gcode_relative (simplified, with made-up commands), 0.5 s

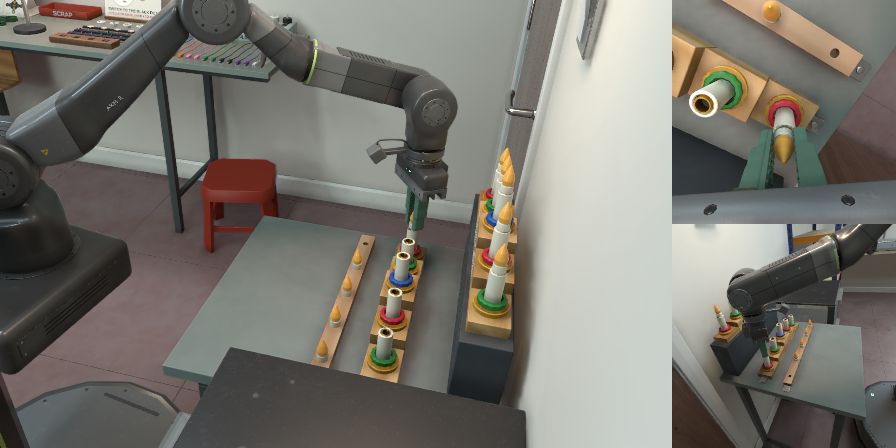R 366 -624 99, 0 0 -100, 74 67 0, 17. Base. Camera -545 -816 680, 78 30 -54, 38 -93 4

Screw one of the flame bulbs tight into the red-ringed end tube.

G91 G1 X0.1 Y0.1 Z-0.4 A0.0 B0.1 C-59.7 S12.9
